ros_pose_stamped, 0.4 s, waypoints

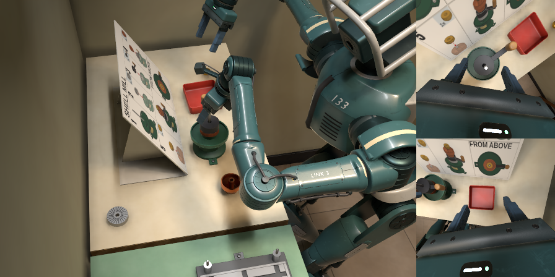R 376 -353 1029, 42 15 -90, 34 -94 0, 76. L 408 -101 974, 27 -30 -91, -74 -68 0, 75. Base. Camera 581 836 1894, -12 -67 -73, -99 17 0
right_pose: {position: {x: 0.3764, y: -0.3528, z: 1.0285}, orientation: {x: -0.960, y: -0.166, z: -0.224, w: 0.037}}
right_gripper: {position: 0.0759}
left_pose: {position: {x: 0.4084, y: -0.1014, z: 0.9739}, orientation: {x: 0.896, y: -0.393, z: 0.189, w: 0.083}}
left_gripper: {position: 0.0752}
base: {forward: 0.0000, left: 0.0000, turn_left: 0.000}

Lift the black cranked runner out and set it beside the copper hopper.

right_pose: {position: {x: 0.3766, y: -0.3525, z: 1.0286}, orientation: {x: -0.960, y: -0.166, z: -0.224, w: 0.037}}
left_pose: {position: {x: 0.4101, y: -0.1017, z: 0.9279}, orientation: {x: 0.895, y: -0.393, z: 0.192, w: 0.086}}
base: {forward: 0.0001, left: 0.0000, turn_left: 0.000}
